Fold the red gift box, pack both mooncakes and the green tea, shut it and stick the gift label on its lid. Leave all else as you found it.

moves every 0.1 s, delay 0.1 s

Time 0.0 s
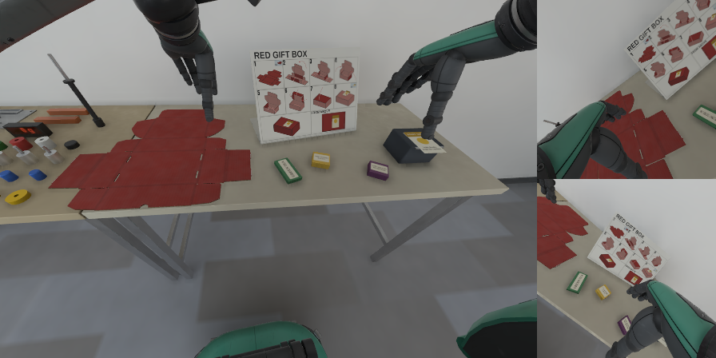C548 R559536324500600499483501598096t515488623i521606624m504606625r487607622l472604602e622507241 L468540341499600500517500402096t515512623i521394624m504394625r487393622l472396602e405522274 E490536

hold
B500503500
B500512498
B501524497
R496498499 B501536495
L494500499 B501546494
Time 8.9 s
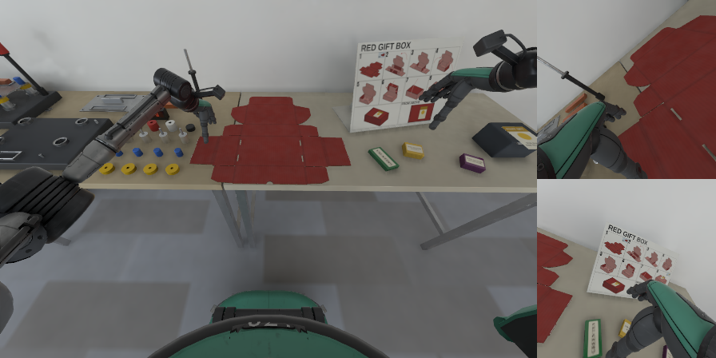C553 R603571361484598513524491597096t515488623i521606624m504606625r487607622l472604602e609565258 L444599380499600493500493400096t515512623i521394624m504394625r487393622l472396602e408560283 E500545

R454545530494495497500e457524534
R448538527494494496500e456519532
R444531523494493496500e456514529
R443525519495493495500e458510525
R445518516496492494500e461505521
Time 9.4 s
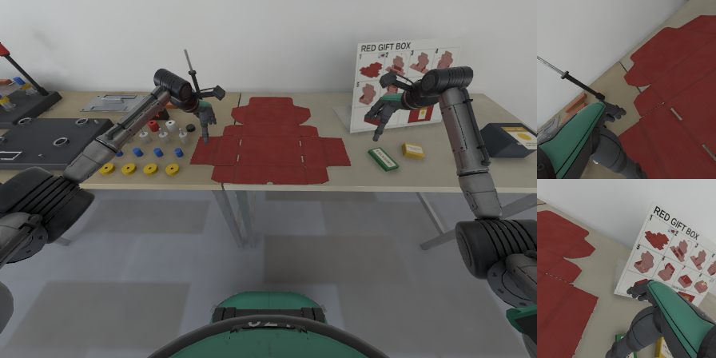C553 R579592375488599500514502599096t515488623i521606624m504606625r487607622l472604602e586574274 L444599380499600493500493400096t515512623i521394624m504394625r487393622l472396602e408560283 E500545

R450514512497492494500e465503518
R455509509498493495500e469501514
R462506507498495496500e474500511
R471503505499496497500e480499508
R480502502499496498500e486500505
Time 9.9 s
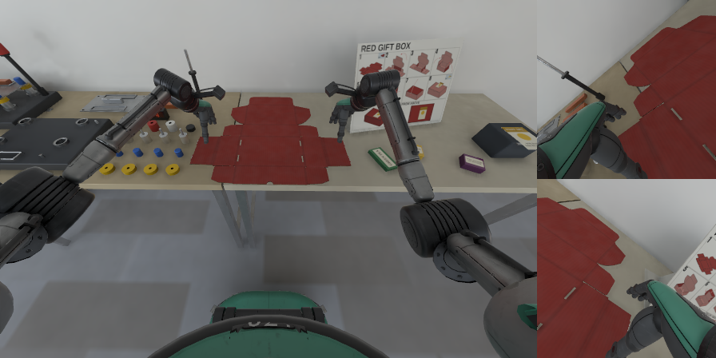C553 R555599380498600493503507600096t515488623i521606624m504606625r487607622l472604602e571574281 L444599380500600493500493400096t515512623i521394624m504394625r487393622l472396602e408560283 E500545

R489500501500498498500
R496500500
hold
hold
R502517498500500501500 L502517501
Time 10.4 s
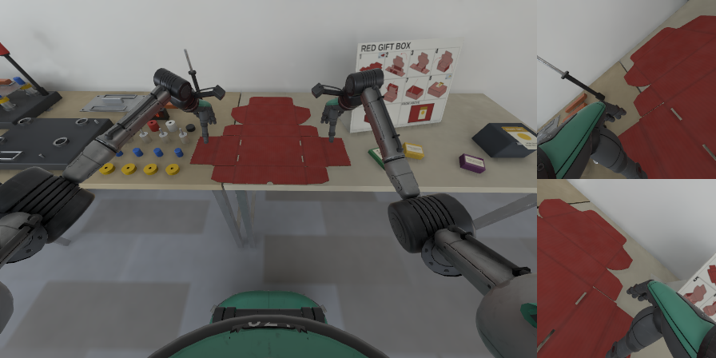C553 R551599381500600493500507600096t515488623i521606624m504606625r487607622l472604602e569574282 L444599380500600493500493400096t515512623i521394624m504394625r487393622l472396602e408560283 E500545

R503533497 L503533501500501500500
R503534498 L503534500
R501522500 L501522500
R500513500 L501513500
R500508499 L500509499
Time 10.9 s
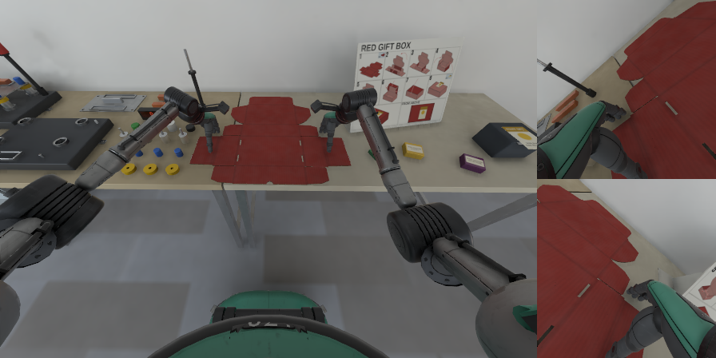C553 R552612380500600493500507600096t515488623i521606624m504606625r487607622l472604602e569578278 L445611381499600493499493400096t515512623i521394624m504394625r487393622l472396602e410564282 E500545

R500504500
R500503500
hold
hold
R502502496 L499503495
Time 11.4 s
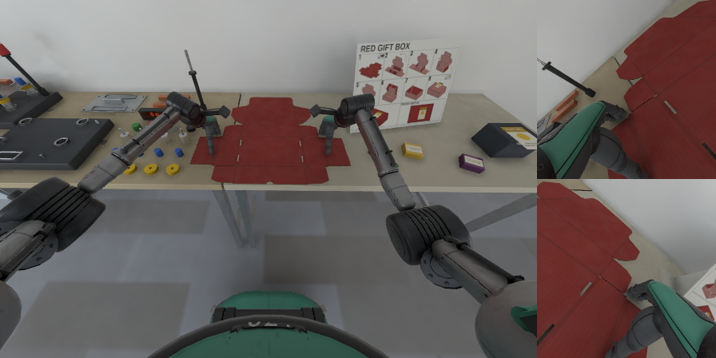C553 R552613380500600494500506600096t515488623i521606624m504607625r487607622l472604602e569578279 L445612381499600495499495400096t515512623i521394624m504394625r487393622l472396602e410565282 E500545

R504502491499501500500m500499501 L499501491
R505502487 L499500486m500502501
R504502482m500496501 L499499481m500504502e485500490
R502502475 L499499474
R501502469m500495501 L499500469m500503501
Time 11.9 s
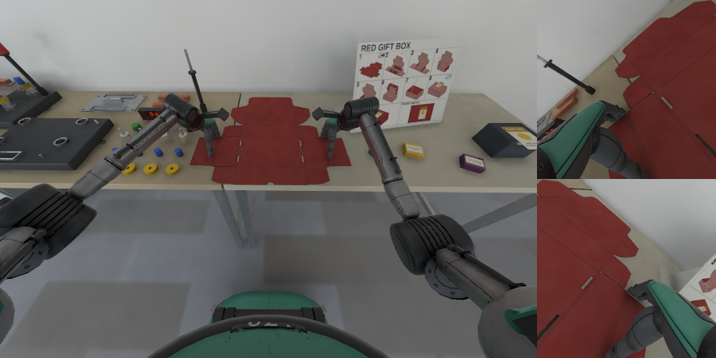C553 R554612374500600495501505600096t515488623i521606624m504609625r487607622l472604602e572583272 L445611374499600494499494400096t515512623i521394624m504392626r487393622l472396602e404566277 E500545

R501502464 L499501464
R501502461m499495501 L499500462m500503500
R501503461 L499500463
R500503464 L499500466m500503500
R500503469m500495501 L500500471
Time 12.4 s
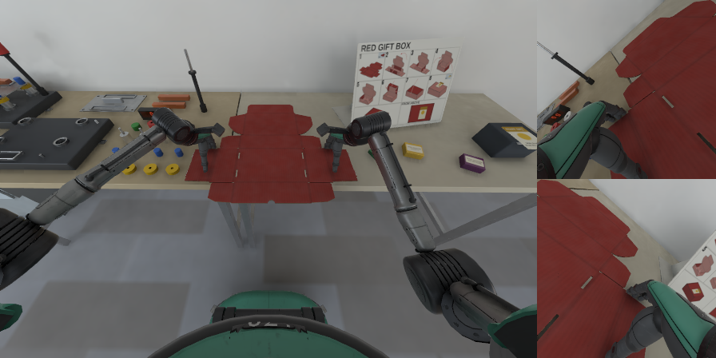C553 R553612356500600495501505600096t515488623i521606624m504607625r487607622l472604602e578591257 L445611356499600494499494400096t515512623i521394624m504394626r487393622l472396602e393567265 E500545

R501503474 L500500477
R501503480 L500500482
R501503484 L500500487m500500501
R500503490 L500500492m500499500
R500501496 L500499498
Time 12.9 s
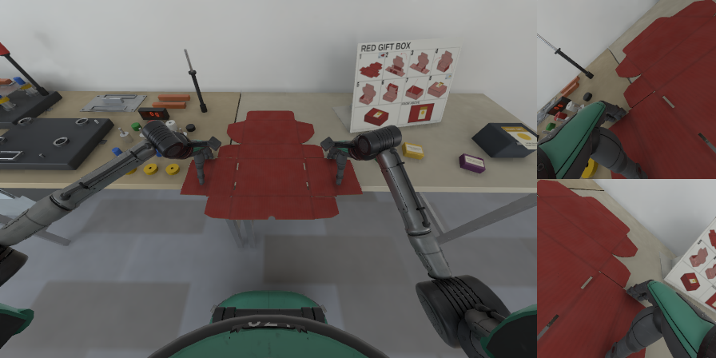C553 R553612345500600495500505600096t515488623i521606624m504607625r487607622l472604602e580593250 L445611346499600494499494400096t515512623i521394624m504394626r487393622l472396602e389566260 E500545

R500494502 L500492504
R500485506 L500482508
R500477508m501500500 L500476509e501491509
R500477507m500503499 L500478507m500499500
R500485504 L500486504
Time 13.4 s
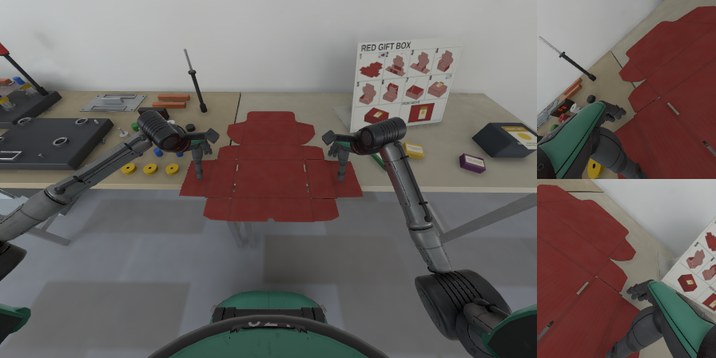C553 R553606347500600493500507600096t515488623i521606624m504603626r487607622l472604602e580590255 L445604348499600493499493400096t515512623i521394624m504394626r487393622l472396602e389563263 E500545

Rm500502500
Rm500501500
hold
hold
Le505512497
Le513523495
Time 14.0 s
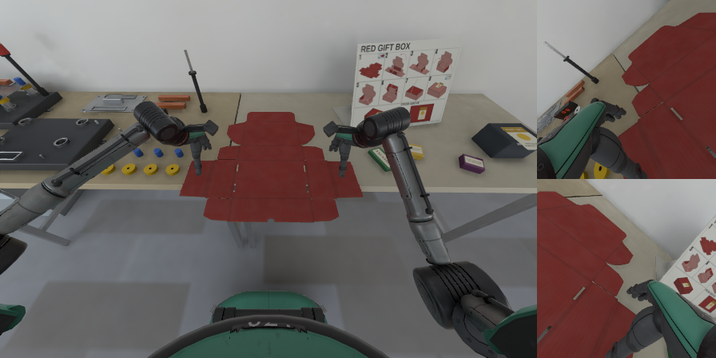C553 R553604348500600493500507600096t515488623i521606624m504606625r487607622l472604602e580590256 L445602349499600493499493400096t515512623i521394624m504393626r487393622l472396602e390565263 E500545

Le518529493
Le521529493
Le524530493
L499500500e527529494
Le529527494
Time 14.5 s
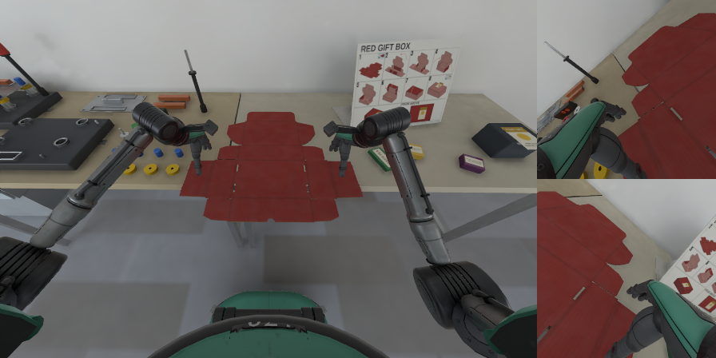C553 R553604348500600493500507600096t515488623i521606624m504606625r487607622l472604602e580590256 L445602349500600493499493400096t515512623i521394624m504393626r487393622l472396602e402580260 E500545

Le521518496
L500500499
hold
hold
hold
